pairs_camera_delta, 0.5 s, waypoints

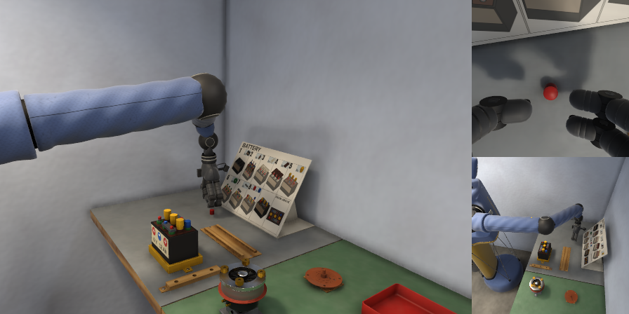R -103 191 1430, 1 97 24, 39 22 -90, 36, tips 0 -30 158, 15 28 160, -15 28 160. Base. Camera 558, 1 -97 -23

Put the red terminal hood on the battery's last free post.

position x=+1 y=+0 z=+0 rotation rx=-1.6 ry=+0.6 rz=+1.7 grip=+1 thumb thumb_x=+0 thumb_y=+0 thumb_z=+0 index index_x=+0 index_y=-1 index_z=+0 middle middle_x=+0 middle_y=+0 middle_z=+0 | base forward=+0 left=+0 turn_left=+0.0
